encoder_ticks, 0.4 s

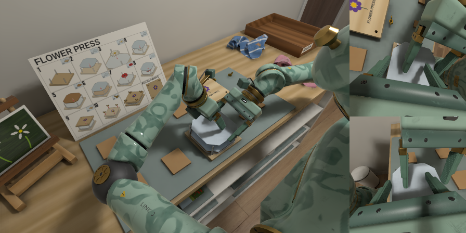R joints 74 57 -68 133 -107 50 -37, 430 -54 84, 12 82 -56, 99 -5 14, 89. L joints 90 16 -69 99 -122 101 -43, 475 -58 85, -13 -45 -88, -99 5 12, 89. Torso joints 185. Base. Camera 173 319 595, 55 -41 -73, -63 -78 -3
2895,2694,1276,3561,836,2612,1624,89,3070,2225,1263,3171,663,3192,1562,89,185,0,0,2048

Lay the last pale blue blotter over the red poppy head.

2854,2693,1255,3543,814,2577,1601,89,3036,2231,1244,3171,650,3161,1559,89,185,0,0,2048
